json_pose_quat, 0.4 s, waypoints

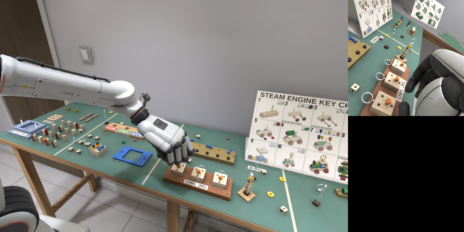R 375 -352 93, 8 -16 -98, -17 -97 15, 9, tips 24 44 155, 25 89 157, 9 61 105, -14 57 94, -30 56 84. Camera -124 -455 530, 87 19 -45, 23 -97 2
{"arm": {"position": [0.375, -0.352, 0.093], "rotation": [0.078, 0.992, -0.084, 0.046], "gripper": 0.009, "thumb": [0.024, 0.044, 0.155], "index": [0.025, 0.089, 0.157], "middle": [0.009, 0.061, 0.105], "ring": [-0.014, 0.057, 0.094], "little": [-0.030, 0.056, 0.084]}}

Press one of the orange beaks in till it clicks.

{"arm": {"position": [0.375, -0.349, 0.089], "rotation": [0.075, 0.993, -0.084, 0.045], "gripper": 0.010, "thumb": [0.024, 0.045, 0.155], "little": [-0.030, 0.056, 0.085]}}
